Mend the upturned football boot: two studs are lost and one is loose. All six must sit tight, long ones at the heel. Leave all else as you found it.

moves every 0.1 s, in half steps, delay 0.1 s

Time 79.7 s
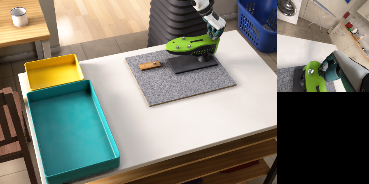C546 R601772609500600500595500468000t516536624i516559625m507545563r490543556l478542551e559750687

R502502504
hold
R500498504
hold
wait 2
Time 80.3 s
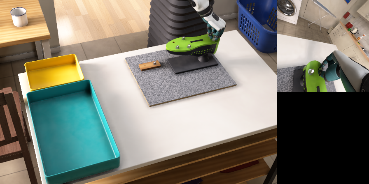C546 R601773609500600500595500468000t516536624i516558625m507545563r490543556l478542551e559750687

R500498504500540500500t503511497i501489496
R502496504500582500500
R502496504500606500500t502512496
R502496502498606502500
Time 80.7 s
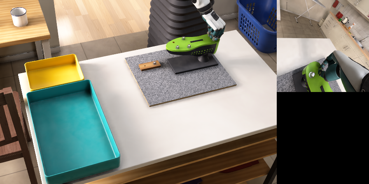C546 R601773609500600501572500431000t516536624i516558625m507545563r490543556l478542551e564756695

R502496502498606502500
R502496502498608502500
R502496502500608502500
R502494502500608502500
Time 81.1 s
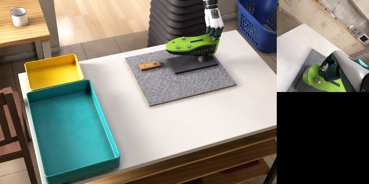C546 R601773609500600501508501400000t516536624i516558625m507545563r490543556l478542551e577757703

R500494502498608502500
R500496502498608502500
R502496502498606502500
R502494502500604502500
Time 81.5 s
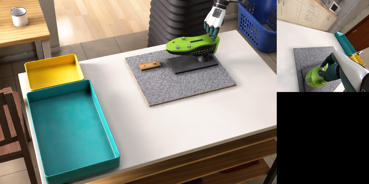C546 R601773609500600500439501421000t516536624i516558625m507545563r490543556l478542551e588749700

R502494502500598502500
R500494502500590500500
R500494502498568500500t501506498i501494498
Rt501500500i500499500
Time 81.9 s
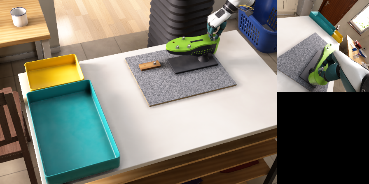C546 R601773609500600500404500470000t515536624i516558625m507545563r490543556l478542551e593734690

R500494504500500500500t501498500i500502500
R498494504500472500500t501496500i500504500
R498496504500444500500t500493500i499507500m500500502r500499502l500499501
R500498502500416500500i499506500m500499505r500497503l501497503
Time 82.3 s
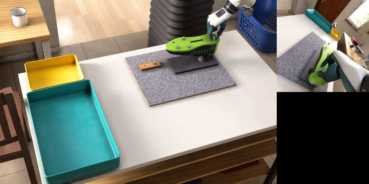C546 R601772609500600500410500457007t516532624i516563625m507545564r490543556l478541551e592739693

R502498502500396500500i499503500m500499504r500499505l500498505
R500498504500386500500m500499507r500499503
R498498504500382500500r500500502
R500496502498380500500m499500505r500501504l500501503
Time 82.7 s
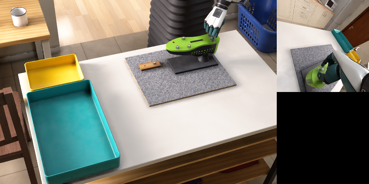C546 R601773609500600501464501407012t515528624i515566625m507543571r490541561l478539556e584753702

R502496500498380500500r500500504
R502496502500380498500m500500502l501500502
R500498502500380498500l501500501
R500496504500380498500r500499501
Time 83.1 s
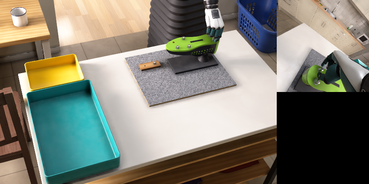C546 R601773609500600500545500410012t515528624i515566625m507543573r490541565l479540558e570757699

R500496504500380500500r500499501l500500501
R502494504502380500500r500499501
R502496502502382498500l500499501
R500494502502388498500
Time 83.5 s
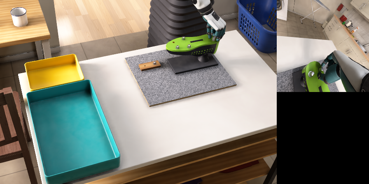C546 R601773609499600499596501472012t515528624i515566625m507543574r490540566l479539559e560749687

R498496504502398498500t500505500i501496500
R500494504502422500500i501491500
R501494506502450500500t499505500i500496500
R501494506502466500500t499505500i500495500
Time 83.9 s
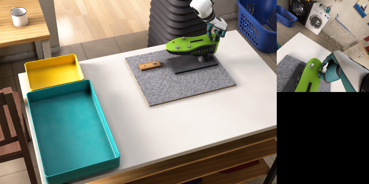C546 R601773609500600500596500527004t515532624i516560625m507543574r490540566l479539560e564734676

R499496506500472500500t500504500i501497500
R500496504500482500500t500501500i500499500
R500496504500496500500t501505498i501495498m500500499r500501499l500500499
R500496502500524500500t501510496i501490496m500500497r500500497l501500497
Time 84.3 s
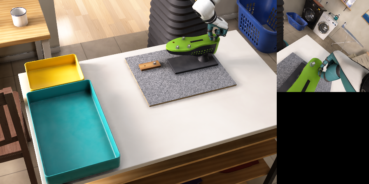C546 R601773609500600500592500539002t515534625i516559625m507543574r490540566l479539559e566729674

R500496502500552500500t501512496i502489496
R500496504500568500500t501512496i502489496m500500497r500500497l501501497
R500496504498584500500m500500497r500500497l501501497
R500496502498600502500m500500497
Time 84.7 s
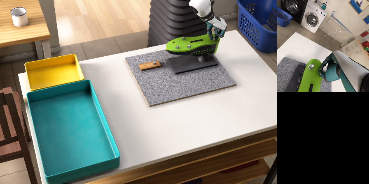C546 R601773609500600500600500497000t514536624i516557625m507543570r491540562l479540556e561743682

R502496504500614500500m500500497r500500497l500500498
R502496502500618500500
R502496502500620500500m500500497r499500497l500500498
R500496502500620500500
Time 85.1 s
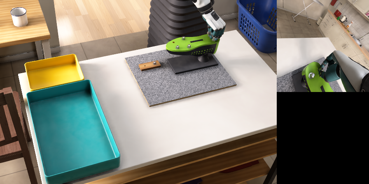C546 R601773609500600500567500426000t514535624i516557625m507543567r490540559l479540553e565756696

R500496502500620502500t503511496m500500497r500501498l500501498
R500496502500620502500
R502496504500618504500
R502496504500618504500t503512497m500501499r499501499l500501499
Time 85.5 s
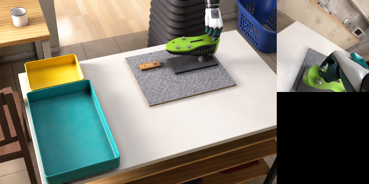C546 R601773609501600500491501400000t514535624i517557625m507543564r491541557l479541552e580756703

R502496504500620504500
R502496502500620502500
R502496502500612502500t504512496m500501499r500502499
R500496502500602502500
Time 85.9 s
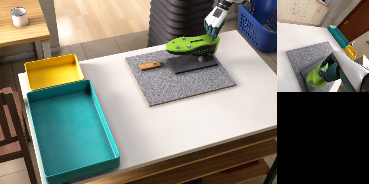C546 R601773609501600500422500437001t514535624i516557625m507545563r490542556l478542551e590745697

R500496504502590502500t504509497i501492497r500501500
R500496504502558502500t501503499i500497499r500499500
R500496504502520502500t500499500i500501500m500499501
R500496504502484500500t500497500i500503500r500499500
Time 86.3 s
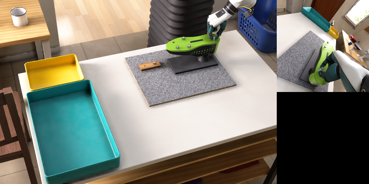C546 R601773609500600499403500474002t513534624i516558625m507545563r490542556l478542551e593733689

R500496504502458500500t501495500i500505500
R500498504502430500500t501493500i499507500m500498503r500499502l501498502
R500498504500406500500t501495500i499505500m499499507r500499506l500498505
R500498504500390500500t501498500m499501505r500499505l500499504
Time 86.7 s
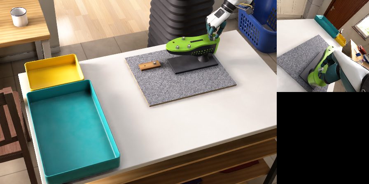C546 R601773609500600501423501436011t514528624i516565625m507543566r490541558l479540553e590745697

R500496504500382500500m500500504l500499503
R500494502498382500500m500500502r500501504l500501503
R500496502498382500500m500500502
R502498502500382498500m500501503l500500503
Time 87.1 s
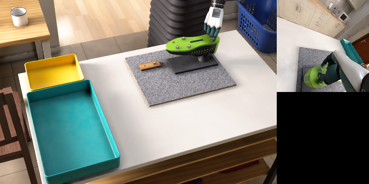C546 R601773609500600500494500400011t515528624i515566625m506543570r490541564l478540557e580756703

R502496502500378498500m500500502r500500502
R502496502500380498500m500500502
R502496502500380500500m500500502r500499501l501500501
R502494504502380500500l501500501
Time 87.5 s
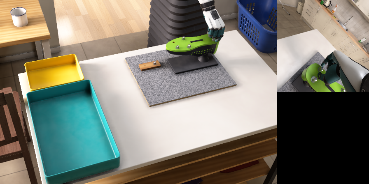C546 R601773609499600499570500428011t515528624i515566625m507543573r490541566l478539559e565756695

R500494504502380498500
R500494504502386498500
R500494502502394498500
R500494504502416498500
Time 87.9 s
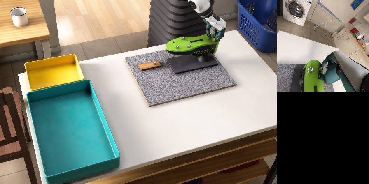C546 R601773609499600499600501499011t515528624i515566625m507543574r490540566l479539560e561743681

R500494504502454498500
hold
R499494506500498500500
R498494504
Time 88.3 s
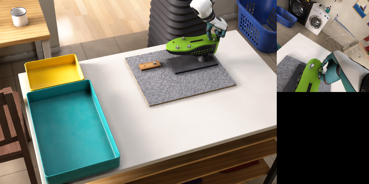C546 R601773609500600500598500520011t515528624i515566625m507543574r490540566l479539560e563737678

Rt501504500i500497500
R502498502500494500500t500503500i500496500
R502498502500486500500t501505499m500500499r500500499l500500499
R502496504500480500500t500503500i500497500m499500500r500500501l500499500
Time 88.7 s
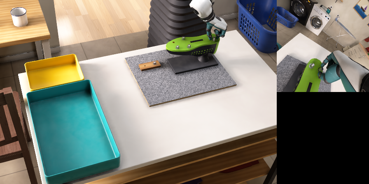C546 R601773609501600500597499524007t515531624i515562625m507543574r490540566l479539560e563735677

R500496504500480500500i500497501r500500501
Ri500497501m500500501r500500501
R500496504500500502500t500503500i501496500
R500496504500528502500l500501500
